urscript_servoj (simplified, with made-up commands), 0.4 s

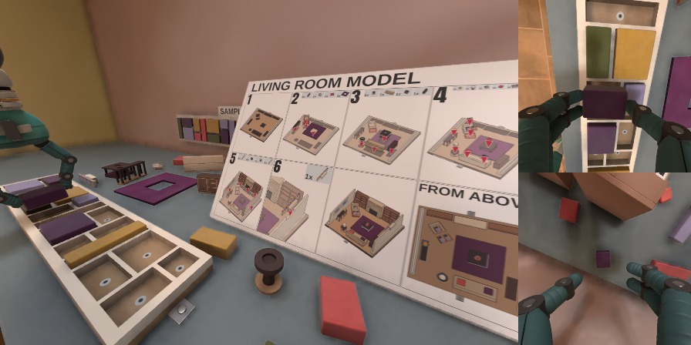R joints 62 113 -69 78 116 -73 -98, 348 -666 134, -1 0 -100, 19 98 0, 58, tips 0 -38 145, 12 37 147, -12 37 147. L joints 101 70 -96 75 -74 68 -17, 582 357 77, 5 -4 -100, 76 -64 7, 52, tips 0 35 145, 12 -34 147, -12 -34 146. Torso joints 446. Base. Camera 197 -14 228, 93 -14 -33, -15 -99 0
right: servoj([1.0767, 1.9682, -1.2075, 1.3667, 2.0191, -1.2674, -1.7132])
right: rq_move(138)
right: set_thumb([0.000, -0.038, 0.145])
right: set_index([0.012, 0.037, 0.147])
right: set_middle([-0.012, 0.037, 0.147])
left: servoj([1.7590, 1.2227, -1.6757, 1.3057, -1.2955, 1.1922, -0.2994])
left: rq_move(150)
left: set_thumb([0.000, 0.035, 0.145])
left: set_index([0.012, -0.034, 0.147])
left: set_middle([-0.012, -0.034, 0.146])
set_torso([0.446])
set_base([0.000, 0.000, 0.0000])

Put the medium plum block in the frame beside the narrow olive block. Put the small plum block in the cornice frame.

right: servoj([1.0014, 1.8680, -1.2560, 1.3151, 2.0149, -1.1323, -1.7261])
right: set_thumb([0.000, -0.039, 0.145])
left: rq_move(179)
left: set_thumb([0.000, 0.019, 0.142])
left: set_index([0.012, -0.021, 0.145])
left: set_middle([-0.012, -0.021, 0.144])
set_base([0.000, 0.000, 0.0003])
